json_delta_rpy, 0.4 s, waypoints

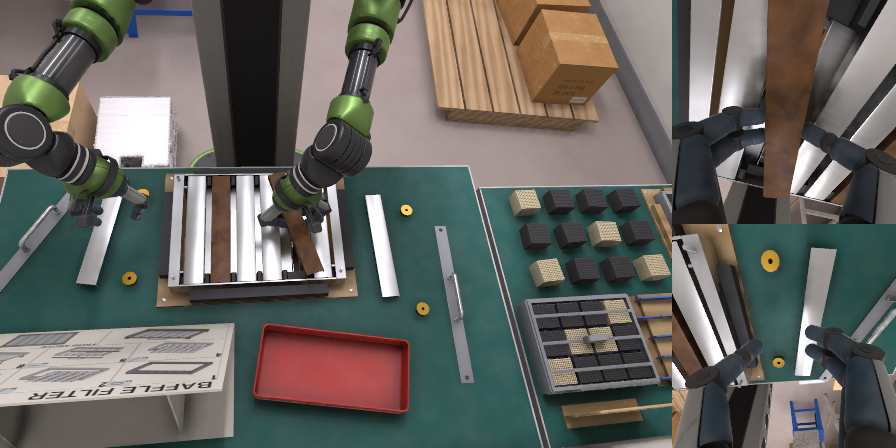R 372 -245 95, 0 0 -100, 0 -100 0, 46, tips 0 -32 145, 12 31 146, -12 31 147. L 364 75 34, 0 1 -100, 28 -96 0, 31, tips 0 24 129, 12 -24 131, -12 -24 130. Base. Camera 787 3 877, -44 16 -88, 9 99 14

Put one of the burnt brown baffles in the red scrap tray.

{"right": {"position": {"x": 0.0, "y": 0.0, "z": 0.1}, "thumb": {"thumb_x": 0.0, "thumb_y": -0.1, "thumb_z": 0.0}, "index": {"index_x": 0.0, "index_y": -0.5, "index_z": -0.1}, "middle": {"middle_x": 0.0, "middle_y": 0.1, "middle_z": -0.1}}, "left": {"position": {"x": 4.8, "y": 0.6, "z": 25.9}, "rotation": {"roll": -0.5, "pitch": 0.1, "yaw": 1.0}, "grip": 0.13, "thumb": {"thumb_x": 0.0, "thumb_y": -8.3, "thumb_z": -3.3}, "index": {"index_x": 0.0, "index_y": 6.5, "index_z": -2.3}, "middle": {"middle_x": 0.0, "middle_y": 6.3, "middle_z": -2.2}}, "base": {"forward": 0.1, "left": 0.0, "turn_left": 0.0}}
